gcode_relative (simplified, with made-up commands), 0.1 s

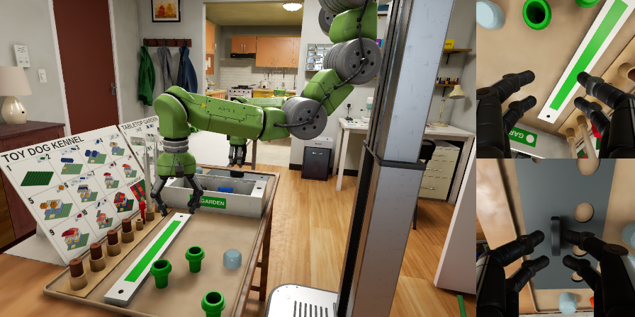R 427 -226 72, 0 0 -100, 3 100 0, 21, tips 18 -21 145, 18 17 145, -18 17 145, -18 -17 145. L 438 345 127, 0 0 -100, 87 50 0, 51, tips 18 34 147, 18 -34 147, -18 -33 146, -18 34 146. Base. Camera 140 927 453, 23 -93 -29, -97 -25 3

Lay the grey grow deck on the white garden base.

T1 G91 G1 X-0.1 Y-0.1 Z-0.5 A0.0 B0.0 C0.0 S29.9
T2 G91 G1 X0.0 Y0.0 Z0.0 A0.0 B0.0 C0.0 S51.0
